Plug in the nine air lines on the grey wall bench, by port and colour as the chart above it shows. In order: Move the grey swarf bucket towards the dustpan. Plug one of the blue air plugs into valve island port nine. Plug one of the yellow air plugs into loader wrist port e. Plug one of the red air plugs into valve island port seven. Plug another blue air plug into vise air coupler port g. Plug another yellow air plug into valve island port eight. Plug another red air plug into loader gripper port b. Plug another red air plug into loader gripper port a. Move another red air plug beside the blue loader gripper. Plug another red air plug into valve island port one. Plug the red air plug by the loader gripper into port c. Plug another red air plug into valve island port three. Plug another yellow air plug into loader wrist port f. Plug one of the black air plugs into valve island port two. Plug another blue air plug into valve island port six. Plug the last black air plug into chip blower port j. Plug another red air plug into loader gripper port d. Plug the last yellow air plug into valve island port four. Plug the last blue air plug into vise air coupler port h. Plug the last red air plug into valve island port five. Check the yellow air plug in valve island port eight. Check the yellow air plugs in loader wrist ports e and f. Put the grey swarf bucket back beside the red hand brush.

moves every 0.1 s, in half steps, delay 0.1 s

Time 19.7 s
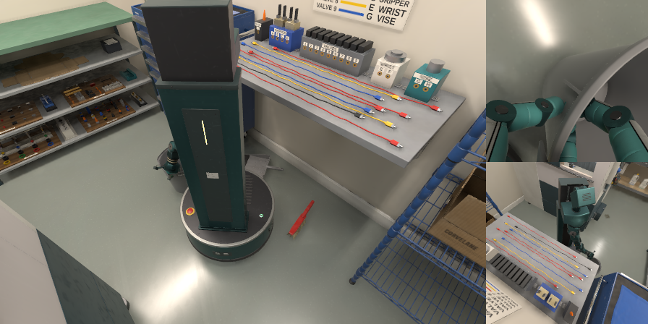C546 R380791507477594526527480594000t500488649i505503651m495503652e443691485

Rt500513492i478487480m523487479
Rt500496500i501501496m499500495
Rt500484503i519511501m482511500
Rt500483504i520512502m480512502
Rt500485503
Rt500495501
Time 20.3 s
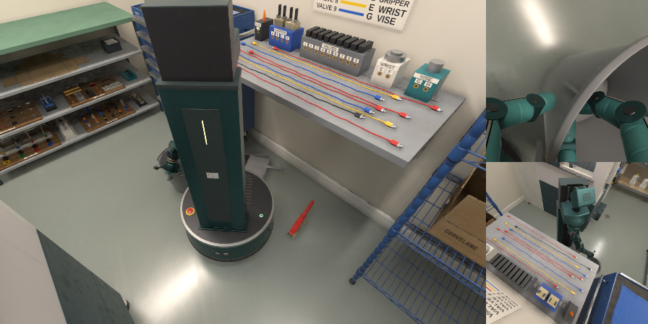C546 R380791507477594526527480594026t500475651i517510651m483510651e443691485

Rm497502500
R500498500
R500486500t500501500
R500470500
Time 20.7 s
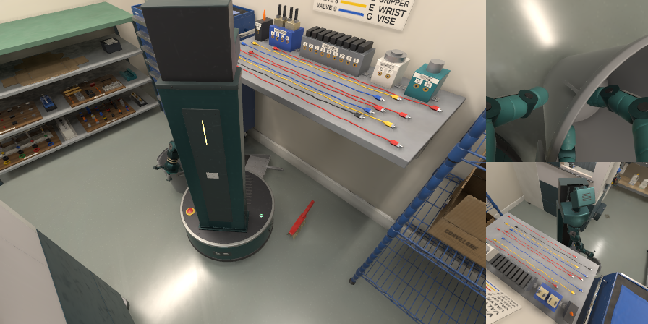C546 R380791507477594526527480594043t500470652i525515652m475515652e444692484

R500450500
R500434500
R500424500
R500424500
